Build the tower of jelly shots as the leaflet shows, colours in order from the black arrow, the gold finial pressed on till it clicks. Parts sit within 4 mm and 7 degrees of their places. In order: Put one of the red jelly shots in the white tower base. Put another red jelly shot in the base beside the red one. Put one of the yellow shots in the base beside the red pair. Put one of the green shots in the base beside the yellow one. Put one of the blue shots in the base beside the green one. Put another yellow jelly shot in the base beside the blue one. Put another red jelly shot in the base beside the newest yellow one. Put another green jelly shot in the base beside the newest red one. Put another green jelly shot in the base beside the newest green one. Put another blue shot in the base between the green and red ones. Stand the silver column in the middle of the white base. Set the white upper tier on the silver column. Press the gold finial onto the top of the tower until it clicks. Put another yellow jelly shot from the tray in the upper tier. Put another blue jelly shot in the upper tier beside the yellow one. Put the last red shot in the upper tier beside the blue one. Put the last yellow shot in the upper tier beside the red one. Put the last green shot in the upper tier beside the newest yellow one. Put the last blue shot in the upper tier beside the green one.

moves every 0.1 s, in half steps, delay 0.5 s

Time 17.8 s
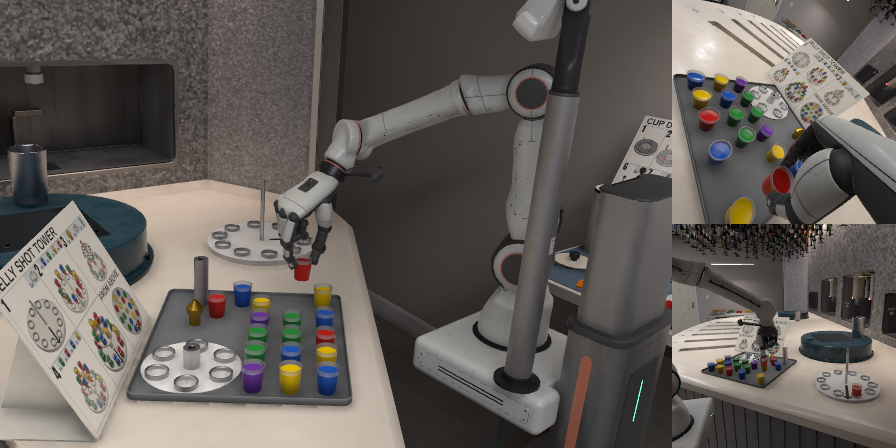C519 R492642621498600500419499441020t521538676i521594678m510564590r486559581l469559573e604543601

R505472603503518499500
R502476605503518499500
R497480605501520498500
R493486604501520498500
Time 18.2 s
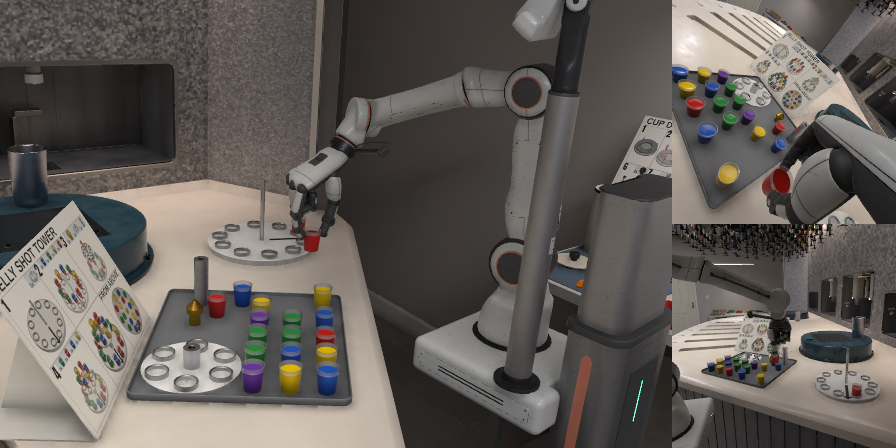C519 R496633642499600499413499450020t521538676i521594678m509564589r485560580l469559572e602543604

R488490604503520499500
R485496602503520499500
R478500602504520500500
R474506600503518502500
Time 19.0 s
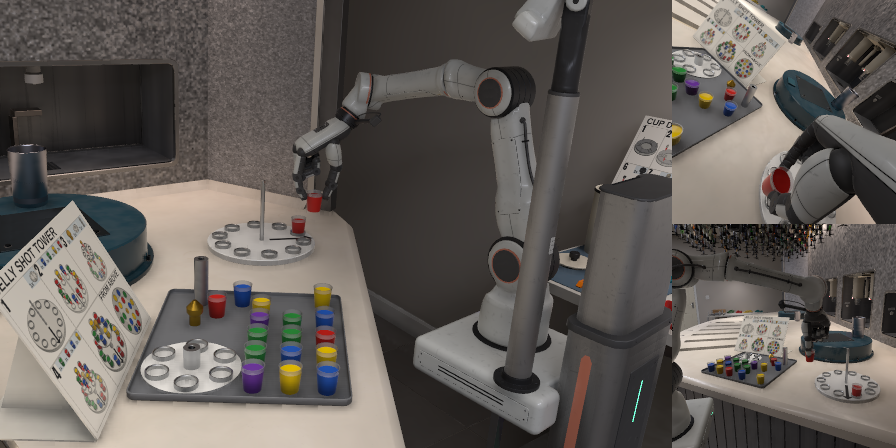C519 R493625687500600499403500477020t521538676i521594678m509564589r485560580l469559572e589549623

R458526592503514502500
R456530588503512502500
R455536585503512502500
R458542577503512502500
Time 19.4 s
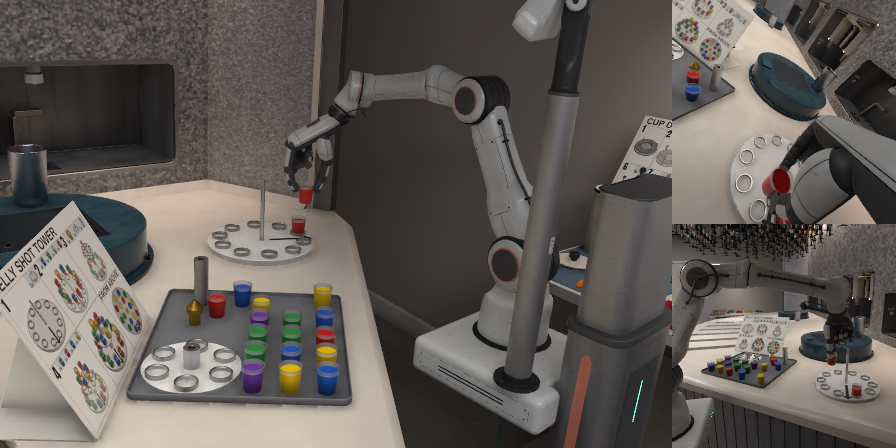C519 R485628708500600499401500489020t521538676i521594678m509564589r485560580l469559572e579558638

R462552566503510502500
R473558547
R488556523
R496540507503502502500
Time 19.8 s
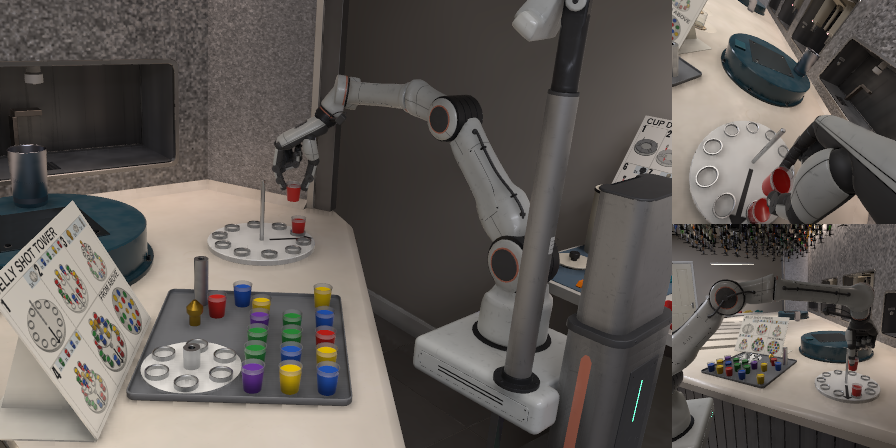C519 R476634728501600499400501499020t521538676i521594678m509564589r485560580l469559572e569574653

R499522502503502502500
R500506500
hold
hold
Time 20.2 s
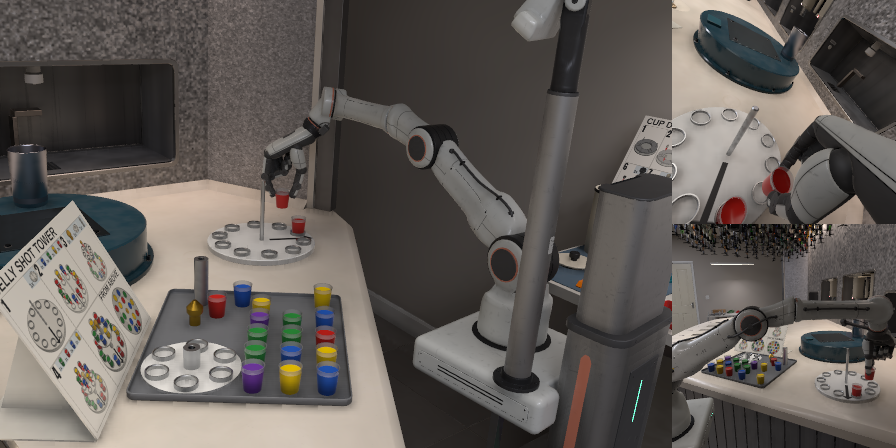C519 R469646740501600499400501504020t521538676i521594678m509564589r485560580l469559572e563590662

hold
hold
hold
R502498497
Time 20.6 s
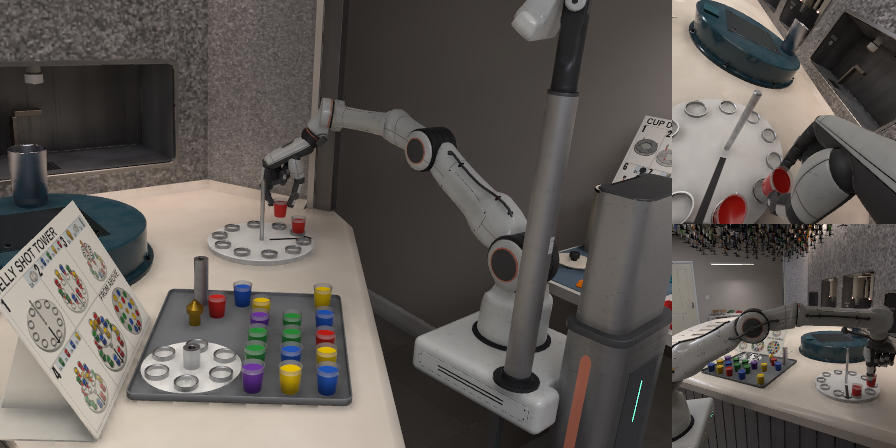C519 R468651741500600500400500505020t521538676i521594678m509564589r485560580l469559572e563588661

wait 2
R501496498
hold
R501500498
R501510498
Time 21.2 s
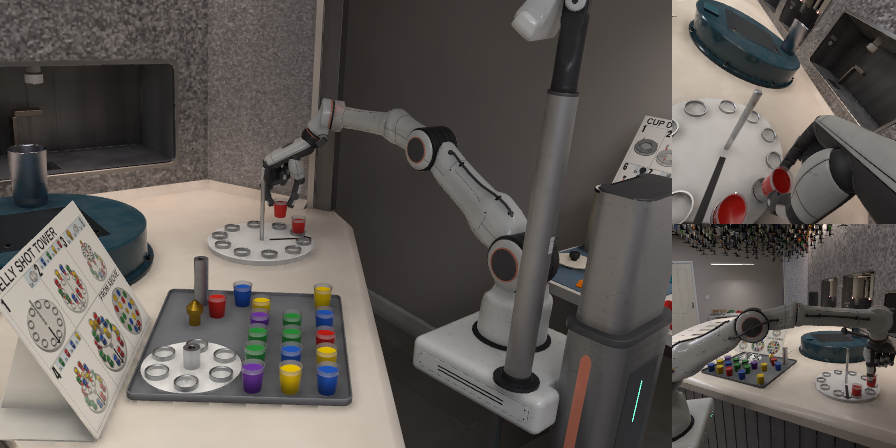C519 R468651741500600500400500505020t521538676i521594678m509564589r485560580l469559572e563588661

R501522498
R501528498
R502528497
R501522498
R501516498t500509498i502491498r500501499
R503508499t500503499i501497499r500501500
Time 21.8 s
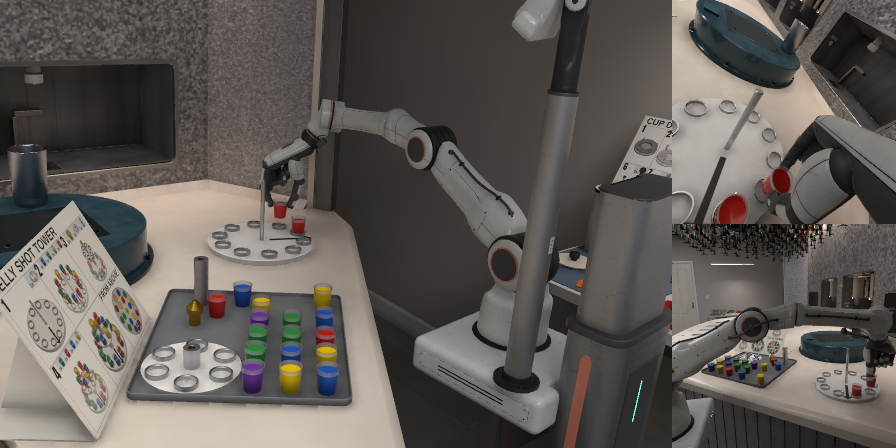C519 R468653741500600500400500505020t521538676i521594678m509564589r485560580l469559572e563588661

R503502499t500499500i500501500r500499500
Rt500499500i499501500r500499500
Rt500498500i499502500
R501494498t500498500i500502500
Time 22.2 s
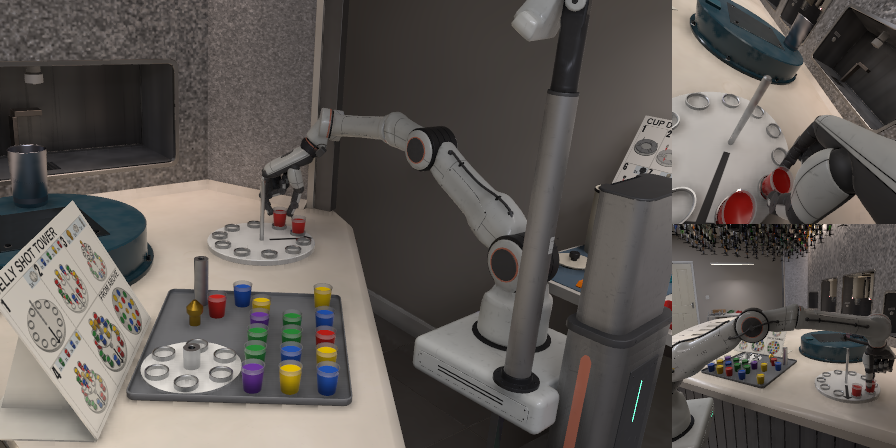C519 R468659741500600500400500505020t521538676i521594678m509564589r485560580l469559572e563589661

R501486498t500495500i500505500m500499502r500500502l500499502
R504466498m500500503r500499502
R504444498m500497510r500498508l500499506
R504422493m500497511r500499506l502496506
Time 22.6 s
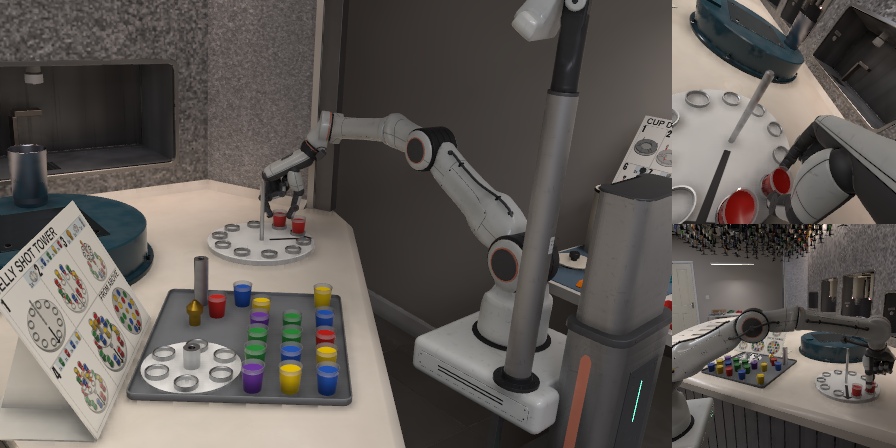C519 R468660741500600500400500505023t521536677i521596678m509564589r486560580l469559572e563589661

R510412485500498500500m500498507r500499504l501498508
R524420466500496500500m500500503r500500503
R537442445500494500500m500500503r500500503l500501504
R548464429500494500500r500500503l501500502
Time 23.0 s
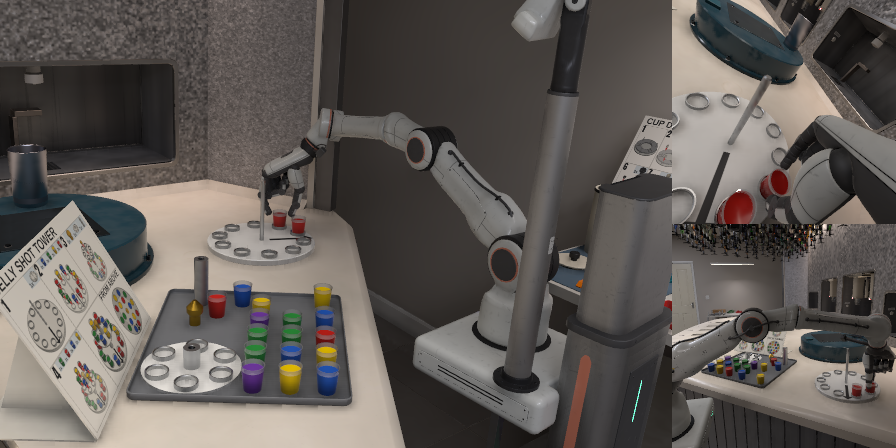C519 R468655741500600500400500505030t521531677i521601678m509563592r486559582l468558574e563587661

R552484422498492499500m500501503r500500503
R554496416498490499500r500500503l501500501
R553504410498490499500
R551506405497490498500m500501502
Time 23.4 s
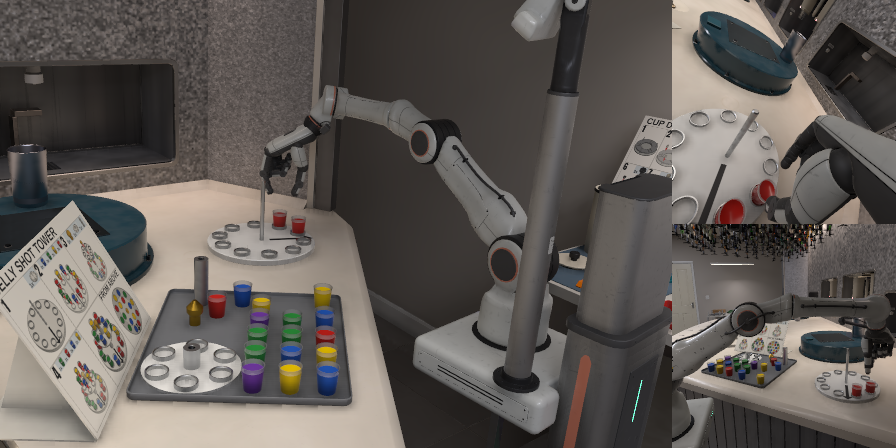C519 R472638736499600501400499503029t521531676i521602678m509560601r486558589l469556582e568576654

R550510404498490496500
R544512402498488496500r500499501
R539512402497488498500
R533512400498488499500
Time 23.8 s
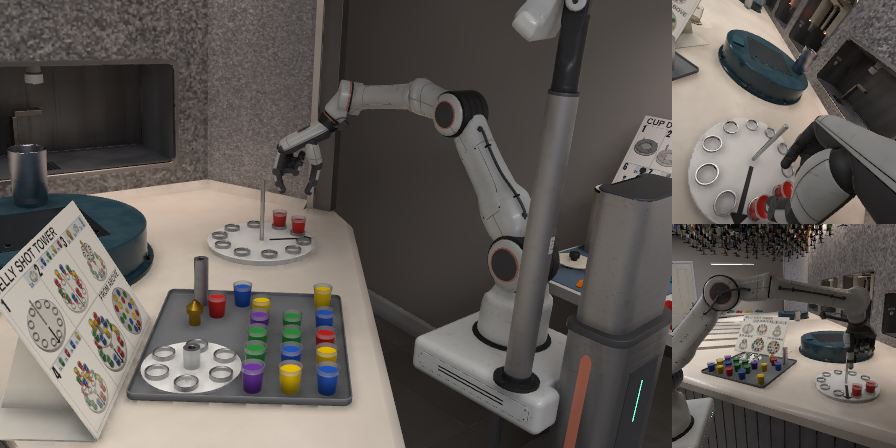C519 R483635718498600501400498497029t521531677i521602678m509561604r486558593l470556584e579558639

R526514396498486499500
R517514395497486498500
R510514395497486498500
R503514395497486498500
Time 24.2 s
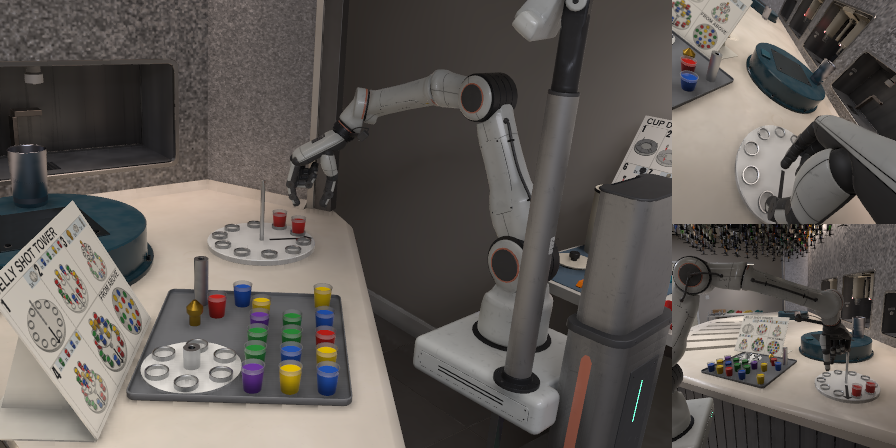C519 R493638697499600501401499489030t521531677i521602678m509561605r486557594l470556585e589549624

R496514395497486498500
R486512396498486499500
R479512396497486501500
R472512399497488501500
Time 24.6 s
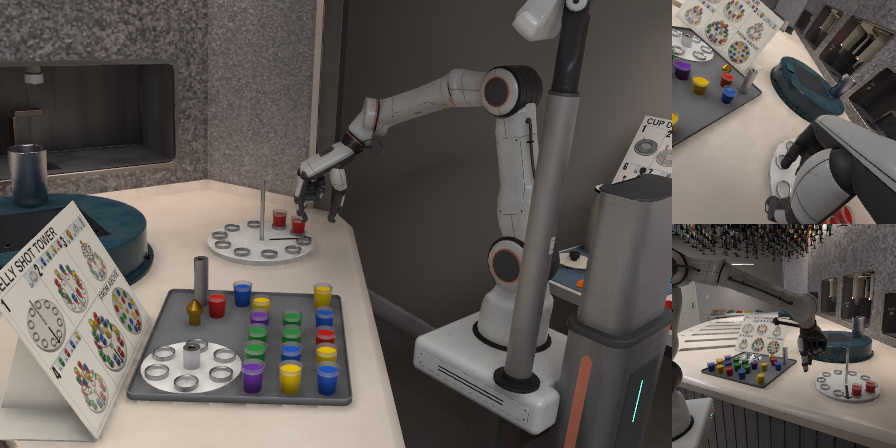C519 R498641674499600501402499480030t521531677i521602678m509561605r486557594l470556585e597544612

R466512400497490501500
R461512401497490501500
R458512407499490502500
R455512407499492502500
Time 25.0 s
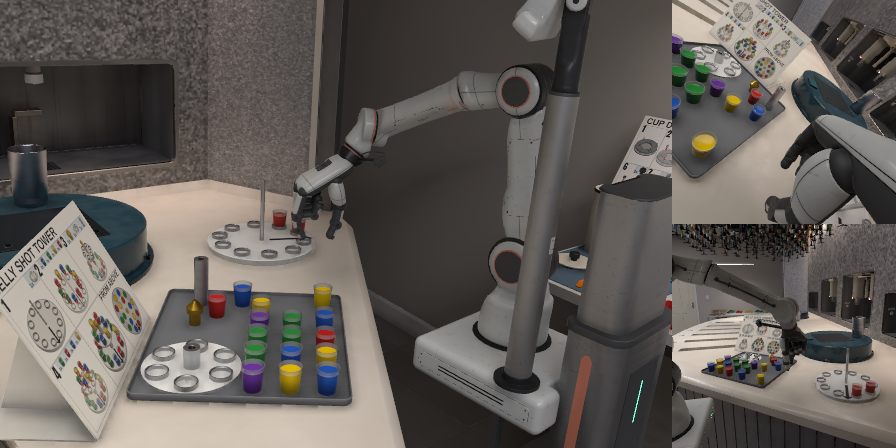C519 R496644651500600502405500470030t521531677i521602678m509561605r486557594l470556585e601543605

R450512407498492503500
R447512412498492503500
R448512414496494502500
R457514430496494502500
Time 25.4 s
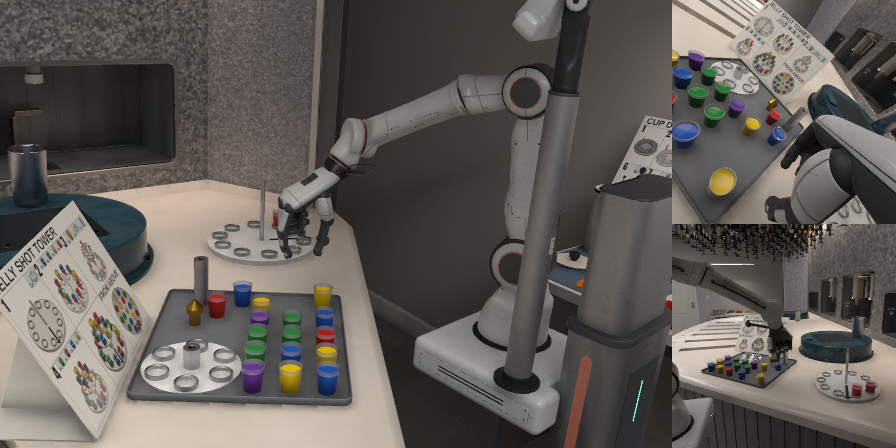C519 R488647629500600501407501462030t521531677i521602678m509561605r486557594l470556585e600543603

R467516448498496503500
R482514469
R493508488
R498504499
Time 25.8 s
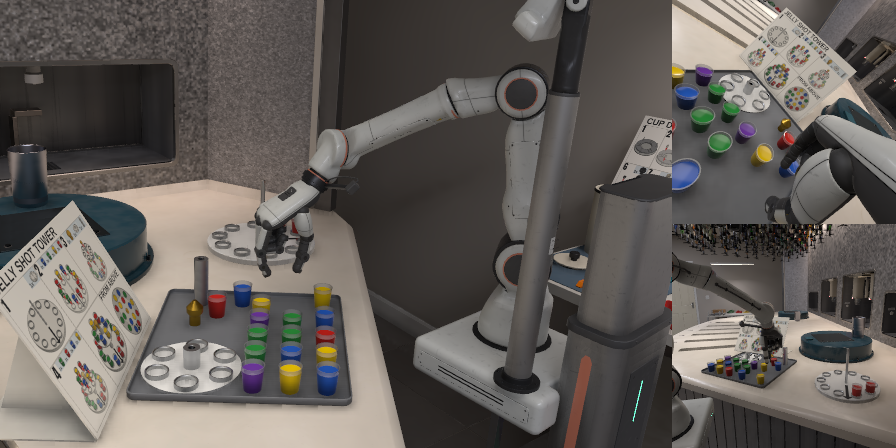C519 R477650609501600501410501457030t521531677i521602678m509561605r486557594l470556585e594544603

hold
hold
hold
hold
